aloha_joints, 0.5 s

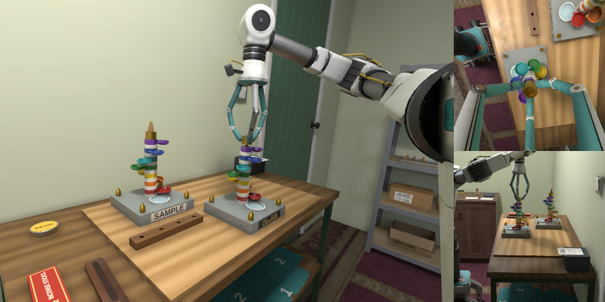R joints 131 62 -100 106 -71 104 -89, 464 -264 233, 0 0 -100, 69 -72 0, 25, tips 0 -17 199, 17 9 199, -16 11 199. Torso joints 238. Base. Camera 152 290 310, 55 -81 -18, -82 -57 7
[2.278, 1.078, -1.741, 1.847, -1.235, 1.813, -1.546, 0.14, 0.000, -0.017, 0.199, 0.017, 0.009, 0.199, -0.016, 0.011, 0.199, 0.238, 0.000, 0.000, 0.000]

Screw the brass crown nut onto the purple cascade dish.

[2.353, 1.068, -1.839, 1.839, -1.207, 1.778, -0.444, 0.06, 0.000, -0.006, 0.196, -0.001, 0.001, 0.192, 0.000, -0.001, 0.192, 0.236, 0.000, 0.000, 0.000]
